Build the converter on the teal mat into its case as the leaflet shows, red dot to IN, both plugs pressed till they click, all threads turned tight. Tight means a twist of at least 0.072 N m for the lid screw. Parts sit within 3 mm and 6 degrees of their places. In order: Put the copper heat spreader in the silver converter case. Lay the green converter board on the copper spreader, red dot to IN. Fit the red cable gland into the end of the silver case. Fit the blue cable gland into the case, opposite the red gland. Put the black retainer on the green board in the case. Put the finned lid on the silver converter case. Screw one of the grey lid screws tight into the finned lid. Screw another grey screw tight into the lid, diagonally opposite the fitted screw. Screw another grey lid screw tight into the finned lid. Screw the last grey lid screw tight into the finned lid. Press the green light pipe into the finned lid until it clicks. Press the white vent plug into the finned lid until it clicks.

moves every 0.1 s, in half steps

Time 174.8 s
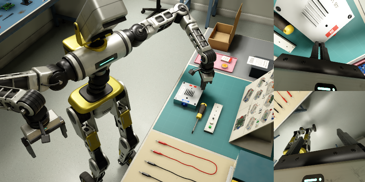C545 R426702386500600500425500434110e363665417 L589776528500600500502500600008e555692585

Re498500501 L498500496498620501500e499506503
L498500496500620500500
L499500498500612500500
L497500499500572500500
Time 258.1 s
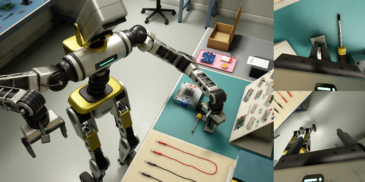C545 R425702386500600500425500434110e363665418 L589782465500600500443500582012e561734532

hold
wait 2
L500490500
L500478500
L500464500
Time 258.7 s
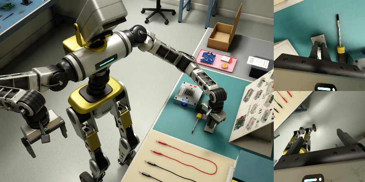C545 R426702386500600500425500434110e363665418 L589779465500600500443500582012e561734532

L499456503500498500500
L494456521502496499500
L490460543500492500500
L484466572500486500500e510478580
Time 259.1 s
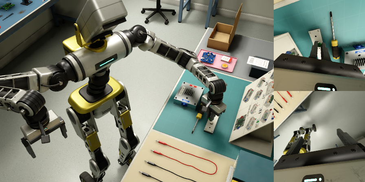C545 R425702386500600500425500434110e363665418 L588770472501600499439501579012e563731536

L477474595501478502500e506470604
L472484607501476502500
L472490607501476502500
L473496609501474502500
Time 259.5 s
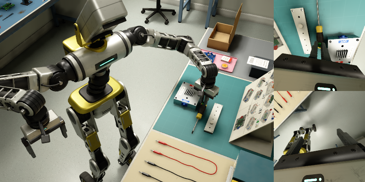C545 R426702386500600500425500434110e363665418 L583766492501600500428501569012e562724560

L474500606501474502500
L477502594501478502500
L479504581501482502500
L480508574500484500500e486324540
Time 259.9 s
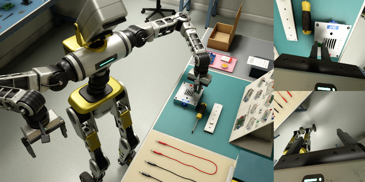C545 R426702386500600500425500434110e363665418 L577767514500600500416500555012e558702581

L479514577500484500500e480320514
L482518578498482501500
L489520556498484501500
L496518529500490500500
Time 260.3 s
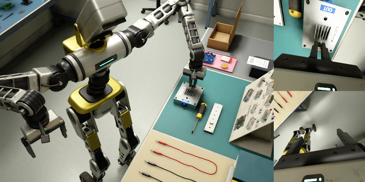C545 R425702386500600500425500434110e363666418 L574771527500600500411500545012e554673582

L498512510
hold
hold
hold
L502500499
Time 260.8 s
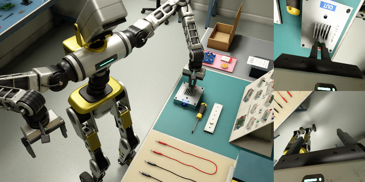C545 R425702386500600500425500434110e363666418 L574772528500600500410500544012e554673582

L504504500
L504508500
L503510501
L500510500
